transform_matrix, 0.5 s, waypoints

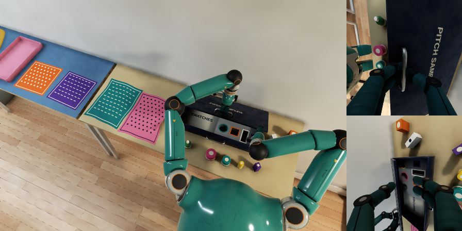R 410 -71 237, 67 -8 -74, -73 9 -68, 36, tips 0 -27 145, 12 26 146, -12 26 146. L 516 102 215, -21 2 -98, 97 -11 -21, 0, tips 0 4 143, 12 -1 144, -12 -1 144. Base. Camera -173 132 1329, 47 17 -87, 27 -96 -4
right matrix: -0.122 -0.731 0.671 0.410 -0.993 0.091 -0.080 -0.071 -0.003 -0.676 -0.737 0.237; gripper: 0.036; thumb: 0.000 -0.027 0.145; index: 0.012 0.026 0.146; middle: -0.012 0.026 0.146
left matrix: 0.115 0.971 -0.209 0.516 0.993 -0.113 0.025 0.102 0.000 -0.211 -0.978 0.215; gripper: 0.000; thumb: 0.000 0.004 0.143; index: 0.012 -0.001 0.144; middle: -0.012 -0.001 0.144
base: 0.000 0.000 0.000

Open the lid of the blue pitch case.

right matrix: -0.122 -0.731 0.672 0.445 -0.993 0.092 -0.080 -0.072 -0.004 -0.677 -0.736 0.223; gripper: 0.028; thumb: 0.000 -0.022 0.144; index: 0.012 0.022 0.145; middle: -0.012 0.023 0.146
left matrix: 0.116 0.972 -0.205 0.515 0.993 -0.113 0.025 0.102 0.001 -0.207 -0.978 0.217; thumb: 0.000 -0.016 0.130; index: 0.012 0.012 0.136; middle: -0.012 0.011 0.137
base: 0.000 0.000 -0.001
